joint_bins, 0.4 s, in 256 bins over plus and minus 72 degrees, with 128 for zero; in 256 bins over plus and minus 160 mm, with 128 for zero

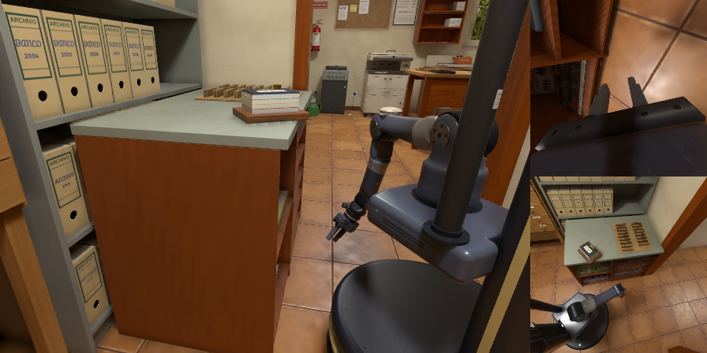R joints 16 105 58 69 35 -82, 523 -9 208, 20 49 -85, 9 -87 -49, 35. Torso joints 234. Base. Camera -420 722 968, 85 -36 -38, -39 -92 1

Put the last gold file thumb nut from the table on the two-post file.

124 129 130 142 136 160 82 128 128 128 128
